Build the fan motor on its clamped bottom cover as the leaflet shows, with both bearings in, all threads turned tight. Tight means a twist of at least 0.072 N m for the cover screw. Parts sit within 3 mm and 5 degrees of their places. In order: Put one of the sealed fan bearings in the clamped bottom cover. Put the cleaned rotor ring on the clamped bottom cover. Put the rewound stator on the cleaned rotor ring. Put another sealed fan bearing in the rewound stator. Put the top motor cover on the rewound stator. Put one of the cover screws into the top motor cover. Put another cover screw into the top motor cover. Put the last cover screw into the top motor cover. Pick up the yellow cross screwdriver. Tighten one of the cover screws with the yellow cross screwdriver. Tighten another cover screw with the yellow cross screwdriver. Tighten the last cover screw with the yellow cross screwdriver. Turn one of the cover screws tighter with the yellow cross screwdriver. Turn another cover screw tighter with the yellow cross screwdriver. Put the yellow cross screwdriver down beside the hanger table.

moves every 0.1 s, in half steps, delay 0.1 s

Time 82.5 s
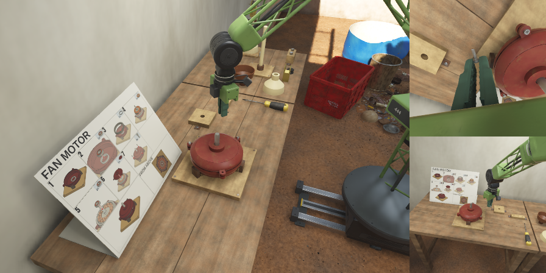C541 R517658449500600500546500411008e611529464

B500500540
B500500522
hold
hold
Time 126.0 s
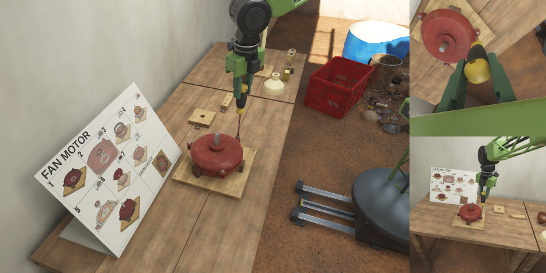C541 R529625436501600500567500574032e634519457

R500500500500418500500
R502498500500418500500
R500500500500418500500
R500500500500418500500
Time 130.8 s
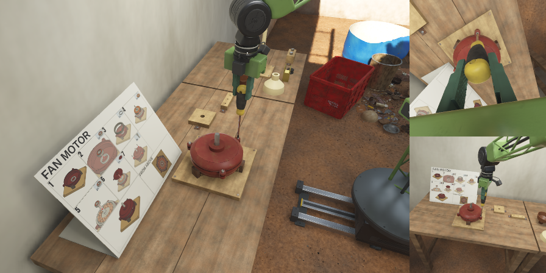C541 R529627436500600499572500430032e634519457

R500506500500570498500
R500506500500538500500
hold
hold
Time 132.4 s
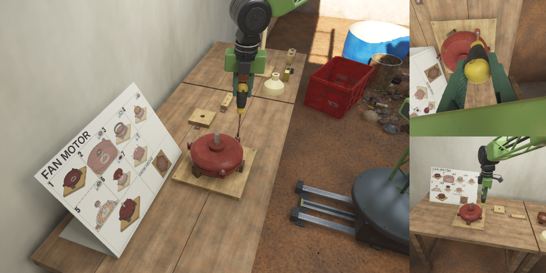C541 R529626436500600500600500500032e634518457

R500500500500418500500
R500500500500418500500
R500500500500418500500
R500498500500418500500
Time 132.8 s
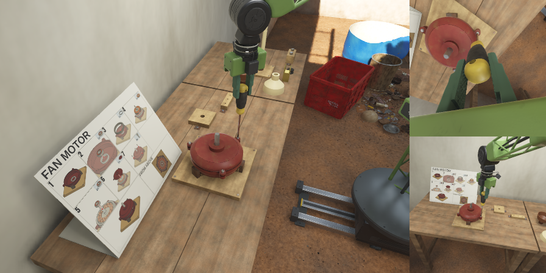C541 R529626436500600500582500557032e634519457

R500498500500420500500
R500500500500420500500
R500500500500418500500
R500500500500418500500
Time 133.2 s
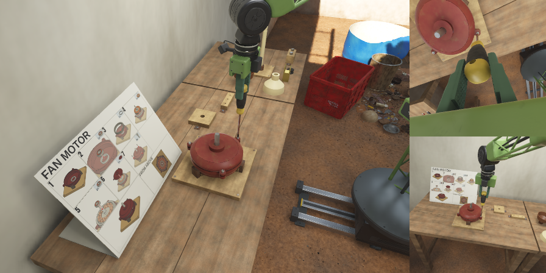C541 R529626436500600500542500591032e634519457

R500500500500418500500
R500500500500418500500
R500500500500418500500
R500498500500418500500
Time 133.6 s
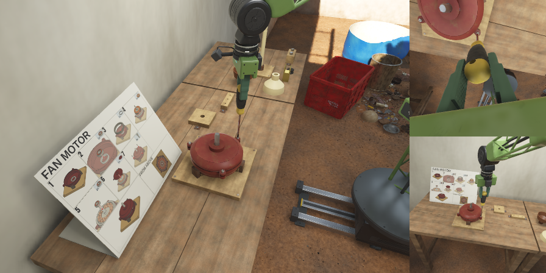C541 R529626436500600500475500597032e634519457

R500498500500418500500
R500500500500418500500
R500500500500418500500
R500500500500418500500
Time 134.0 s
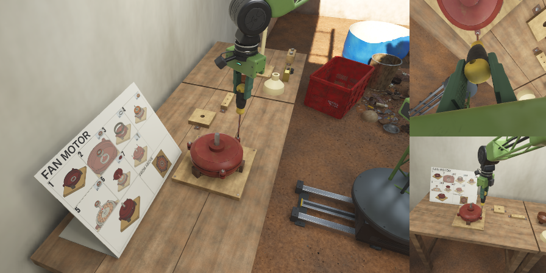C541 R529626436500600500424500564032e634519457

R500500500500418500500
R500500500500418500500
R500500500500418500500
R500498500500418500500
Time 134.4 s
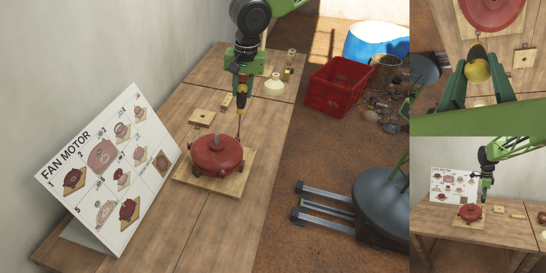C541 R529626436500600500401500516032e634519457

R500498500500418500500
R500502500500428500500
R500510500500458500500
R500514500500496500500
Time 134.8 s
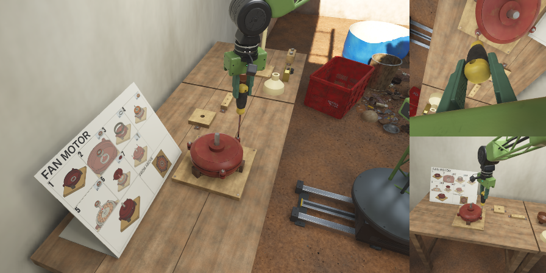C541 R529626436500600500408500461032e634519457

R500508500500540500500
R500506500500570500500
R500506500500582500500
R500506500500584500500
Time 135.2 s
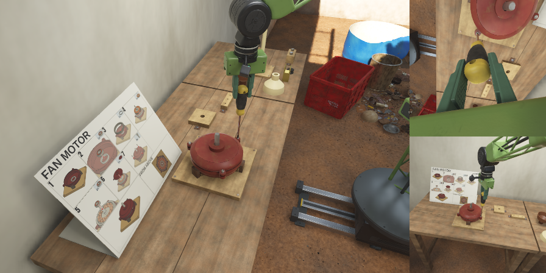C541 R529627436500600500400500502032e634519457

R500506500500584500500
R500506500500584500500
R500506500500584500500
R500506500500584500500
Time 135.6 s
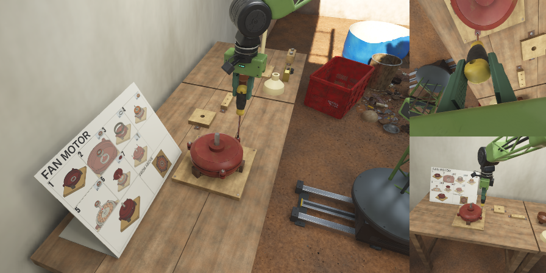C541 R529627436500600500415500552032e634519457

R500506500500584500500
R500506500500586500500
R500506500500586500500
R500506500500584500500
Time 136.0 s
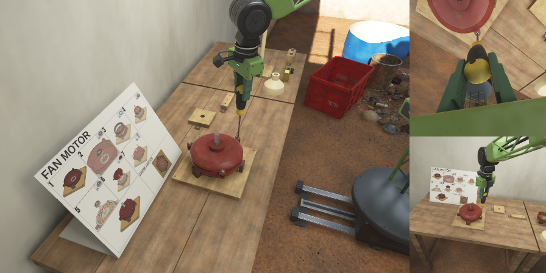C541 R529627436500600500468500595032e634519457

R500506500500584500500
R500506500500584500500
R500506500500584500500
R498506500500584500500
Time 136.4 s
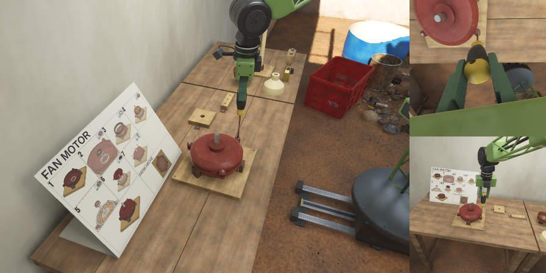C541 R529627436500600500528500596032e634519457

R500506500500584500500
R500506500500584500500
R500506500500584500500
R498506500500586498500
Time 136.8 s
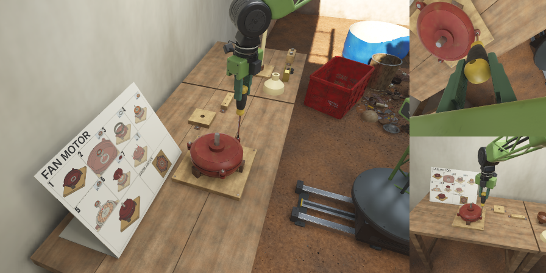C541 R529627436500600500578500563032e633519457

R500506500500586500500
R500506500500584500500
R500506500500584500500
R500506500500584500500
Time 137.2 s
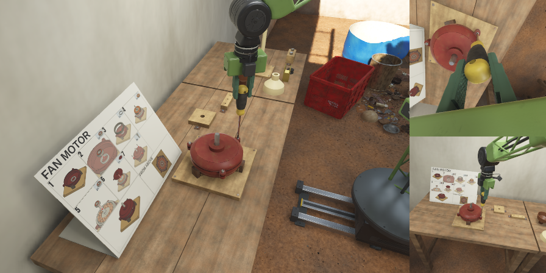C541 R529627436500600500600500506032e633519457

R500506500500584500500
R500506500500584500500
R500506500500584500500
R500506500500584500500
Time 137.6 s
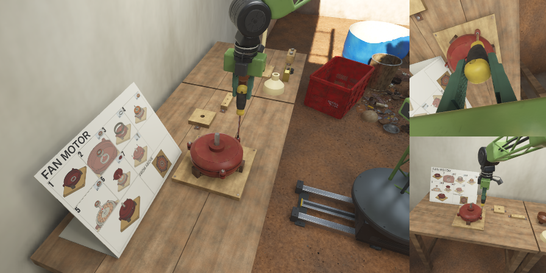C541 R529627436500600500589500455032e634519457

R500506500500584500500
R500506500500586500500
R500506500500570500500
R500506500500536500500
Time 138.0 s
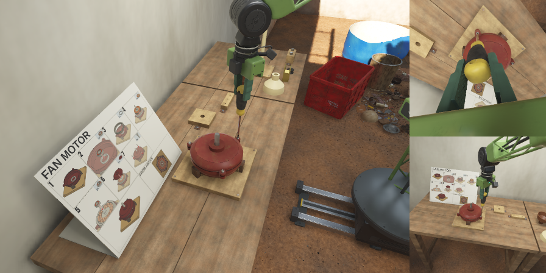C541 R529627436500600500548500412032e634519457

R500506500500512500500
hold
hold
R500486500
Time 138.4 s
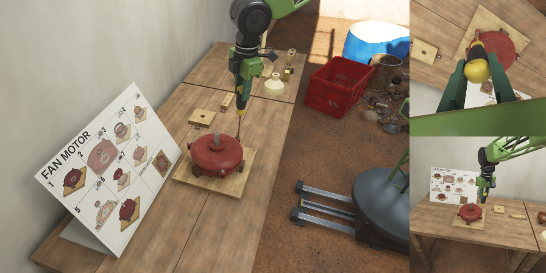C541 R529627436500600500539500408032e634519457

R500470498500498500500
R501466496500480500500
R498478492500460500500
R495486487500442500500
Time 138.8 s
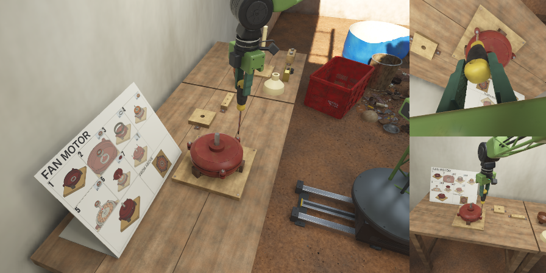C541 R529621435500600500553500415032e635517457

R494488483500430502500
R494490481500426502500
R494490481500424500500
R494492481500424500500
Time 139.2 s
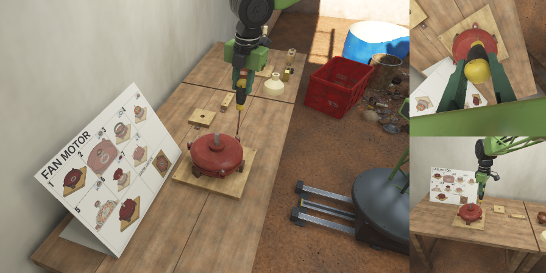C541 R528619431499600500589501454032e635518455

R494494481500424500500
R492494481500426502500
R492494481500426502500
R493494479500424500500
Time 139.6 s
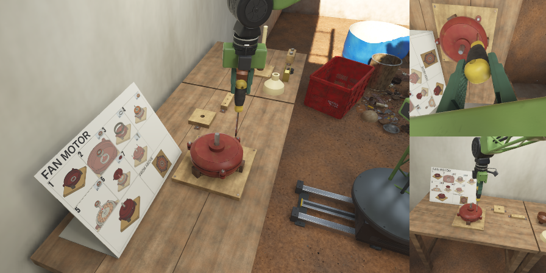C541 R526618427499600499600501509032e634519453

R493494479500424500500
R491496479502424500500
R492496481502424502500
R491498479500424502500
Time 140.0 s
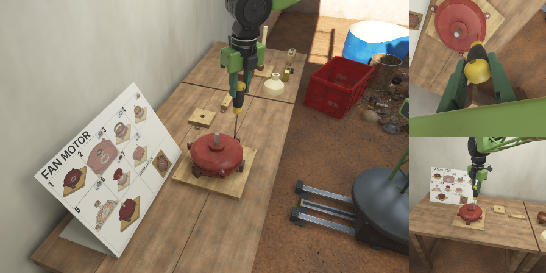C541 R524617423499600500579501561032e633521450

R491496479500424500500
R491498479500424500500
R491500479502424500500
R493496479502424502500
